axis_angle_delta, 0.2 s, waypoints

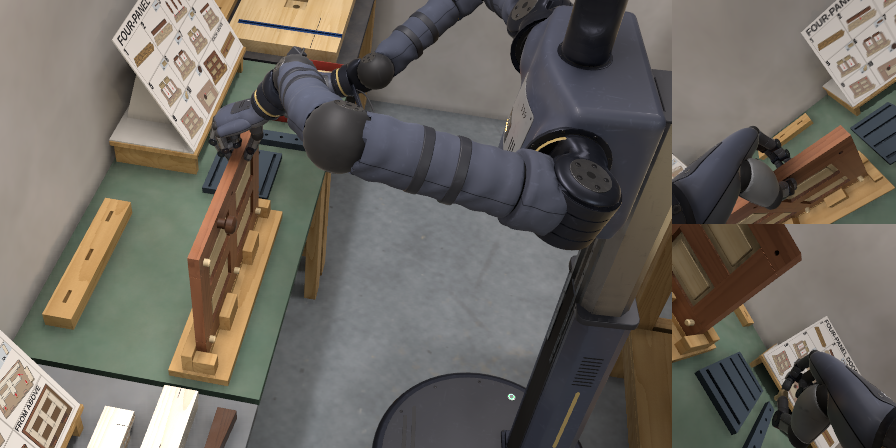R 524 -338 982, 41 -23 -88, 90 26 35, 2, tips 18 34 106, 18 57 108, 6 45 63, -10 41 57, -22 41 52. L 584 -69 1102, 0 0 -100, -100 9 0, 14, tips 15 -31 124, 23 -59 126, 6 -60 125, -10 -43 56, -22 -42 51. Camera 353 1106 2125, 3 -71 -71, -99 -9 5

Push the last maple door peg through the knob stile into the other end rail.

right position: -1.0 3.8 1.7; rotation: -0.60 -0.60 0.53 9.4; gripper: 0.0; thumb: 0.0 0.3 -0.2; index: 0.1 -0.5 -0.3; middle: 0.0 0.0 0.0; ring: 0.0 0.1 -0.1; little: 0.0 0.0 0.0
left position: 0.0 0.0 0.0; gripper: 0.0; thumb: 0.2 -1.8 -0.6; index: -0.1 1.0 -0.3; middle: -0.1 0.7 -0.3; ring: 0.0 0.0 0.0; little: 0.1 0.1 0.1
